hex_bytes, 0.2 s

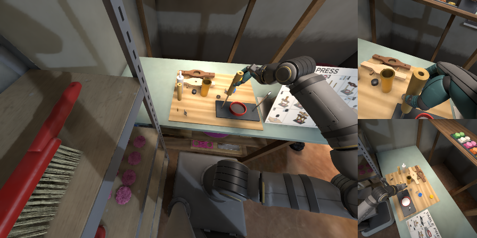R 252 371 414, -44 88 16, 31 -1 95, 19, tips 13 22 104, 18 54 105, 3 54 105. Base. Camera 1392, 0 86 51, 100 0 0

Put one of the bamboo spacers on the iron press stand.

7567F9942800800800F0F800800800800800800800800800800800800
